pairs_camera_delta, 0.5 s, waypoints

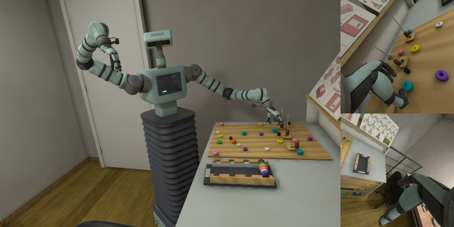R -244 -197 942, 13 95 29, 51 18 -84, 81, tips 13 -10 103, 18 89 104, 3 90 105. L 625 70 1266, 12 95 29, -59 -16 79, 23, tips 13 -14 91, 13 -64 92, 5 -37 62. Base. Camera 565, -13 -95 -29

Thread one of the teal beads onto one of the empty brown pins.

R: position x=-1 y=+1 z=-1 rotation rx=+0.1 ry=-0.1 rz=+0.1 | L: position x=+1 y=+11 z=+3 rotation rx=+0.1 ry=+0.1 rz=-0.6 grip=-2 thumb thumb_x=+0 thumb_y=-2 thumb_z=+0 index index_x=+0 index_y=+1 index_z=-1 middle middle_x=+0 middle_y=+1 middle_z=+1 | base forward=+0 left=+0 turn_left=+0.0
